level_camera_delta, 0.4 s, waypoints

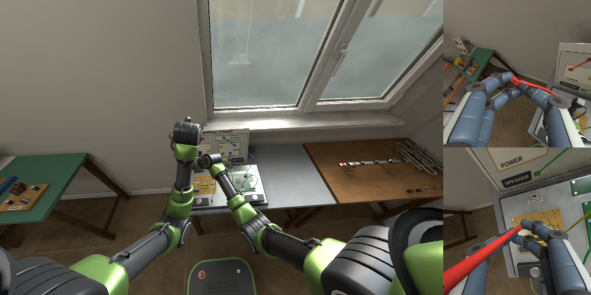R -149 750 496, -14 93 34, 98 17 -4, 0, tips 0 -7 142, 12 14 148, -12 -3 141. L -207 483 481, -68 57 47, 74 51 44, 0, tips 0 7 142, 12 -15 148, -12 4 141. Base. Camera 1668, 0 74 67, 100 0 0

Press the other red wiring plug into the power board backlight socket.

R519520527503545471500t500521489i500468483m500488493 L414613539487492460500t500476485i500529486m500511493 B500500500
